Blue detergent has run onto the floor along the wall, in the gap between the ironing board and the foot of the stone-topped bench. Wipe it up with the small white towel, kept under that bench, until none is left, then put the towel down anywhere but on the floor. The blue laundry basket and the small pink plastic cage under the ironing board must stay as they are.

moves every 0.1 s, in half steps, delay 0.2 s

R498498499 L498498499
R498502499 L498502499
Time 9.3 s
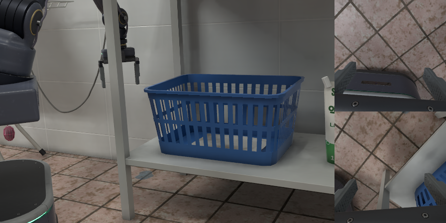C514 R457568634500600500596500528110e430444599 L338571626500600500596500528110e320450582

R501512498e500516500 L500514500e500516500
R501528498e500532500 L501530498e500532500
R499540497e502542501 L499540497e500542500
R498548499e501548506 L498548499e502548504
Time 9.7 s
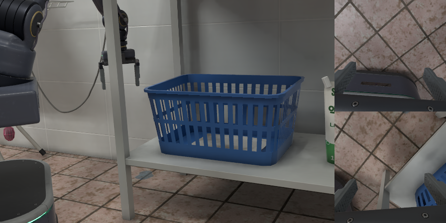C514 R457571634500600500596500528110e431447599 L338575626500600500596500528110e321454582

R500548500e501548506 L498550499e502548504
R500544500e502546504 L500546500e501546503
R500538500e500540500 L500538500e499540502
R498536499e500540500 L501536498e500540500
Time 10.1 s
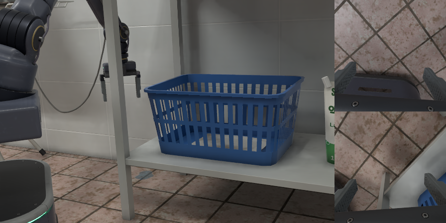C514 R457581634500600500596500528110e431455600 L338584626500600500596500528110e321461582

R498538499e500542500 L499538497e500540500
R498538499e500540500 L498538499e500540500
R500536500e499540502 L500538500e500540500
R500536500e499540502 L500538500e500542500
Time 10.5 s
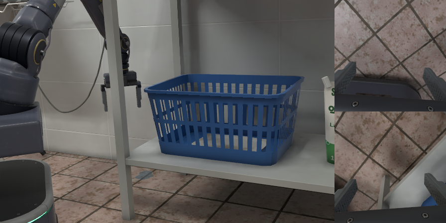C514 R457590634500600500596500528110e431464600 L338593626500600500596500528110e321470582

R500532500e498538496 L500532500e499538497
R499518497e497526493 L500518500e497526493
hold
L499500497
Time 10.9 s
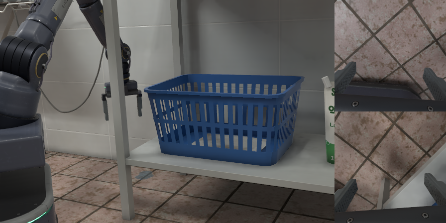C514 R457598634500600500596500528110e431474599 L338601626500600500596500528110e321480582

R500500500
hold
hold
R483492489498502499500
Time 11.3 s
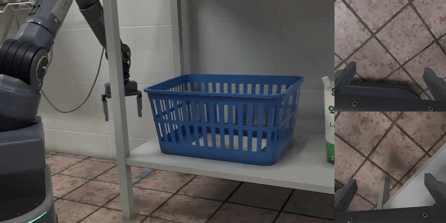C514 R457598634500600500596500528110e430474599 L338601626500600500596500528110e320480582

R464484478496502500500
R450478467494502499500
R442474457493504500500
R432468443492506502500
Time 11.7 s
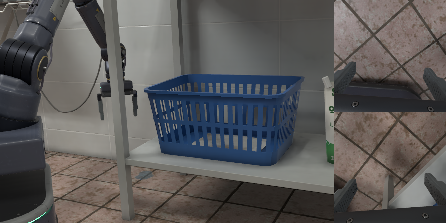C514 R450595630500600497596500526110e426470597 L338601626500600500596500528110e320480582

R428464430493506503500
R432464420494506506500
R439464417496506507500
R446462412499506509500
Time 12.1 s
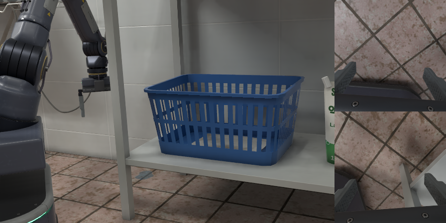C514 R436588615498600492597504522110e421461586 L338601626500600500596500528110e321480582

R456462411501506510500
R464460407501506510500
R472458405503506511500
R485458406504506512500
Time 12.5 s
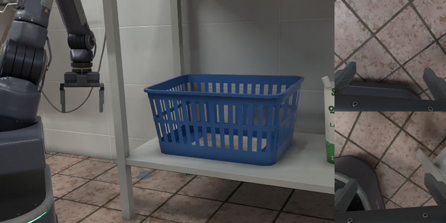C514 R425580596491599493598510518110e426453563 L338601626500600500596500528110e321480582

R498458412504506512500
R517454419507508511500e525550304
R537452426508508510500e490560315
R558448437507510507500e470562344
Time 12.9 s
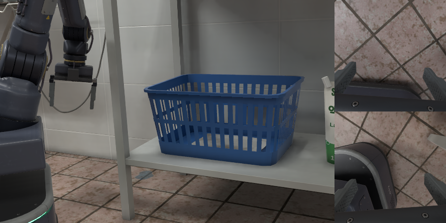C514 R425571577481598499597519513110e438460521 L338601626500600500596500528110e321480582

R576448453508510505500
R589454471508508503500
R599458484506508501500
R603464498504508500500
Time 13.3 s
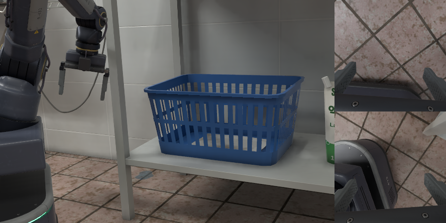C514 R440560567477597507597523508110e432471494 L338601626500600500596500528110e320480582

R606466507506508499500
R605472516507508497500e539502524
R606478523505508496500e548502532
R607484529503508495500e554502545
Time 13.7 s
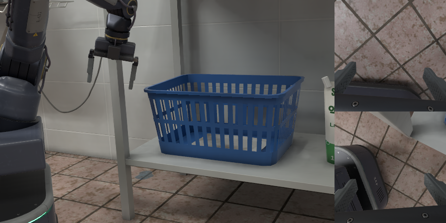C514 R462554568477596513597523503110e437472497 L338601626500600500596500528110e320480582

R601490535500508496500e555504551
R601496542500508496500
R599502545499506494500
R596512550497506493500
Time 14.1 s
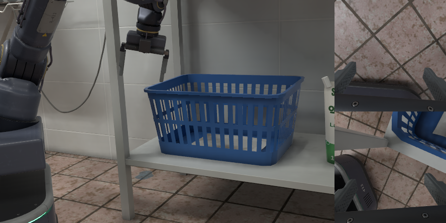C514 R485552575479597515598521498110e450474507 L338601626500600500596500528110e320480582

R589520553497506493500
R586528556495506492500
R583536556494506491500
R578546556492506490500
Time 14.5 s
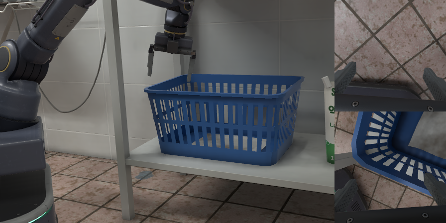C514 R504557587483598513598518493110e465481521 L338601626500600500596500528110e320480582

R574554555492504490500
R568562549492504490500
R566570546490504489500
R563576539489504488500
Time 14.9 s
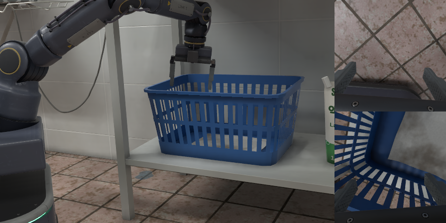C514 R520570598488599507599512489110e477495536 L338601626500600500596500528110e320480582

R556580530490504489500
R549578523492502490500
R543570515492502490500
R532558508494502491500
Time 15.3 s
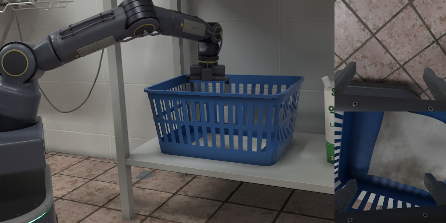C514 R532587605495600499599505486110e483510550 L338601626500600500596500528110e320480582

R524542503496500495500
R513524501498500496500
R506508499
hold
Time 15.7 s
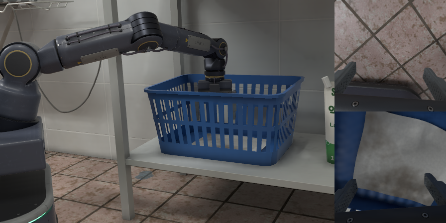C514 R538598607499600494599501485110e485519557 L338601626500600500596500528110e320480582

hold
R500498500
hold
R498504499
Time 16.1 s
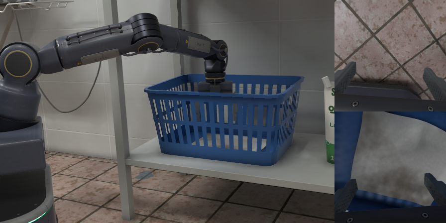C514 R538598607499600494599500485110e484519557 L338601626500600500596500528110e320480582

R498520499
R501536498
R500546500
R498548499
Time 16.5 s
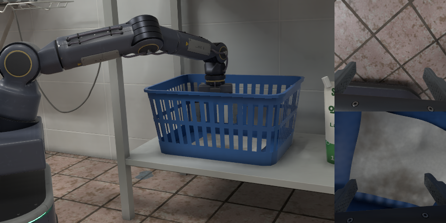C514 R538602607499600494599500485110e485521557 L338601626500600500596500528110e320480582

R499542497
R501536498
R500536500
R498536499
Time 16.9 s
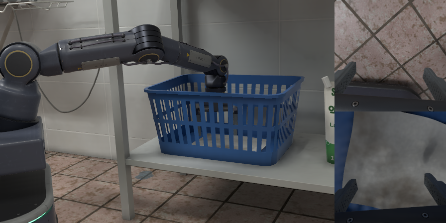C514 R538612607499600494599500485110e485528558 L338601626500600500596500528110e320480582

R500528500
R500520500
R500508500
hold
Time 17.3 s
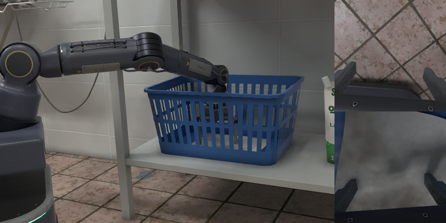C514 R538618607499600494599500485110e485532560 L338601626500600500596500528110e320480582

hold
R498508499500500500490
R498508499500500500490
R498508499500500500490
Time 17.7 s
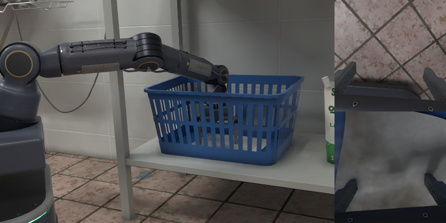C514 R538618607499600494599500485110e485532560 L338601626500600500596500528110e320480582

R498508499500500500490
R497508498500500500490
R497508498500500500490
R497508498500500500490
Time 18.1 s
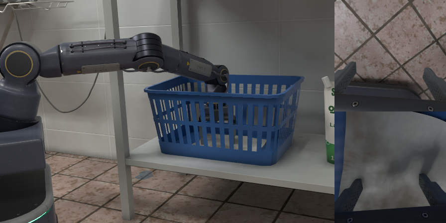C514 R538618607499600495599500485091e485532560 L338601626500600500596500528110e320480582

R497508498500500500490
R497508498500500500490
R499508497500500500490
R499508497500500500490
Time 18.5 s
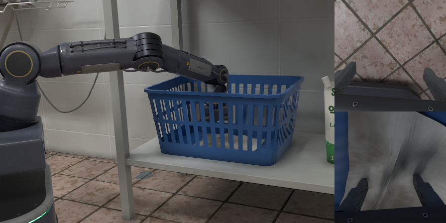C514 R538618607500600495599500485072e485532559 L338601626500600500596500528110e320480582

R498508496500500500490
R498508496499500502490
R498508496499500502490
R497508498498500499490
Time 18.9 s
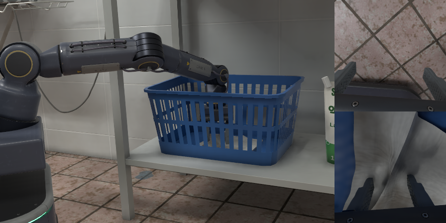C514 R538618607499600495599500485052e485532560 L338601626500600500596500528110e320480582

R497508498500500500490
R497508498499500502490
R498508496499500502490
R498508496500500500490
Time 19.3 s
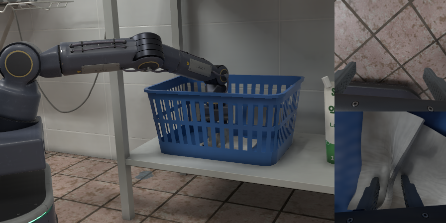C514 R538618607499600495599500485033e485532560 L338601626500600500596500528110e320480582

R498508496500500500490
R498508496500500500490
R497508498499500502492
R497508498499500502493
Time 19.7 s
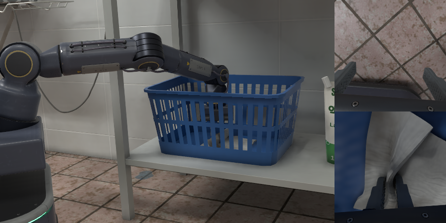C514 R538618607500600495599500485015e485532559 L338601626500600500596500528110e320480582

hold
hold
hold
hold
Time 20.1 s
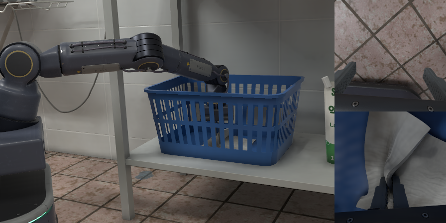C514 R538618607499600495599500485007e485532560 L338601626500600500596500528110e320480582

hold
hold
hold
hold
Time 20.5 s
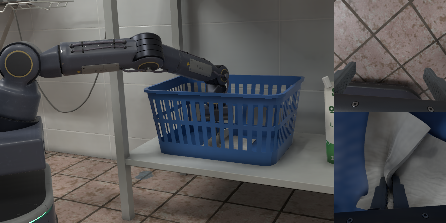C514 R538618607499600495599500485007e485532560 L338601626500600500596500528110e320480582

hold
hold
hold
hold
